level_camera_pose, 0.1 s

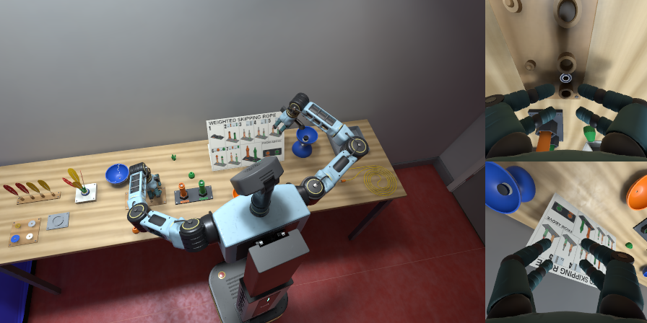R 247 1219 1005, -18 97 18, -69 0 -72, 42, tips 19 -29 131, 19 29 131, -19 29 131, -19 -29 131. L -383 1512 789, 23 97 4, -19 0 98, 26, tips 19 21 109, 19 -21 109, -19 -21 109, -19 21 109. Base. Camera 1541, 4 84 54, 100 -4 0
R562805501482597518431500428042t500500500i500500500m500500500r500500500 L404878447523597504481500598026t500500500i500500500m500500500r500500500 B500500500

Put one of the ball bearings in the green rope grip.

R562805501482597518431501428042 L404880447524597505481500598027t500500499r500501500
